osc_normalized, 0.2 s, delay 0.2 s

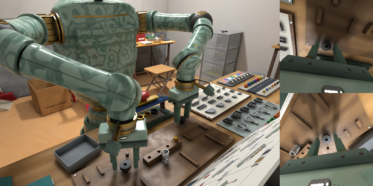R 561 -208 833, -1 0 -100, -54 -84 1, 44. L 514 80 834, 1 0 -100, -2 -100 0, 44. Base. Camera 857 -382 1199, -71 55 -43, 62 78 -2

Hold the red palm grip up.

[0.000, 0.004, 0.039, 0.000, 0.000, 0.000, 0.19, -0.001, -0.004, 0.040, 0.000, 0.000, 0.000, 0.20, 0.000, 0.000, 0.000]
